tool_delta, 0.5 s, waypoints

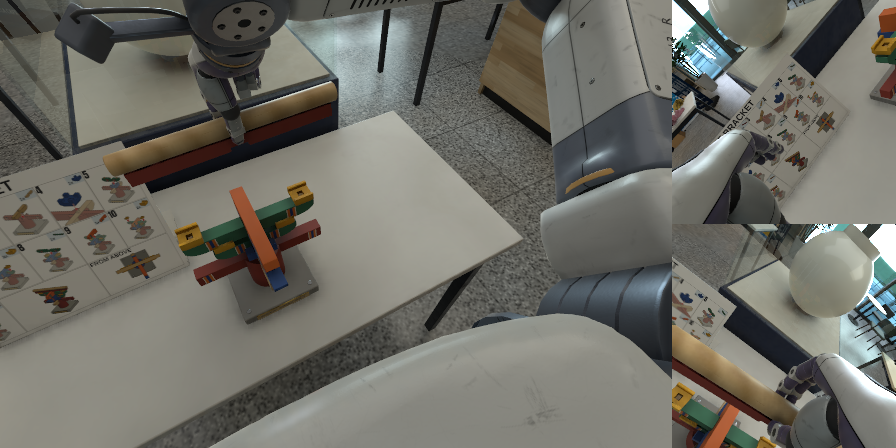R -134 278 351, 1 100 0, -48 0 88, 18, tips 15 31 124, 24 64 125, 6 65 125, -10 43 56, -22 42 51. L -488 392 98, 0 100 0, 15 0 -99, 96, tips 15 12 123, 21 -106 124, 4 -106 125, -13 -107 122, -28 -104 102. Base. Camera 1436, 0 82 58, 100 0 0

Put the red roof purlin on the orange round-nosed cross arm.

R519503608500500501485t501514495i499492497m499493497r500500500l501499501 L501500500 B500500500
